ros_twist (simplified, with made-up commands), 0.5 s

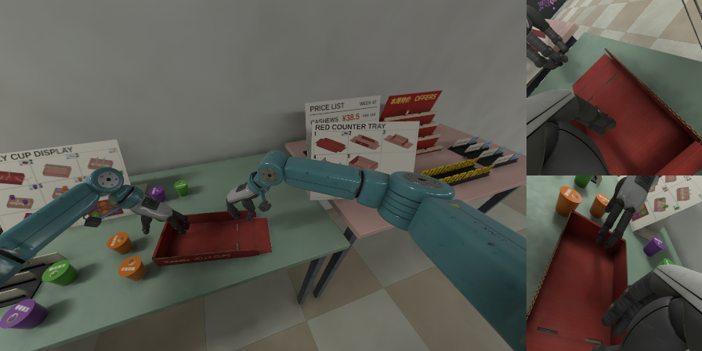R 504 25 925, -6 -5 -100, 40 91 -7, 22, tips 15 28 124, 21 65 126, 4 66 125. L 500 275 886, -1 8 -100, -1 100 8, 96, tips 15 13 123, 21 -102 126, 4 -106 125. Base. Camera 148 -8 1386, 77 -7 -64, -9 -100 0

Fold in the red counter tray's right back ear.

right_twist: {linear: {x: 0.051, y: -0.020, z: -0.010}, angular: {x: -0.09, y: 0.07, z: -0.68}}
right_gripper: {position: 0.022}
right_thumb: {thumb_x: 0.000, thumb_y: 0.000, thumb_z: 0.000}
right_index: {index_x: 0.000, index_y: 0.000, index_z: 0.000}
right_middle: {middle_x: 0.000, middle_y: 0.000, middle_z: 0.000}
left_twist: {linear: {x: 0.000, y: 0.000, z: 0.000}, angular: {x: 0.00, y: 0.00, z: 0.00}}
left_gripper: {position: 0.096}
left_thumb: {thumb_x: 0.000, thumb_y: 0.000, thumb_z: 0.000}
left_index: {index_x: 0.000, index_y: 0.000, index_z: 0.000}
left_middle: {middle_x: 0.000, middle_y: 0.000, middle_z: 0.000}
cmd_vel: {linear: {x: 0.000, y: 0.000}, angular: {z: 0.000}}
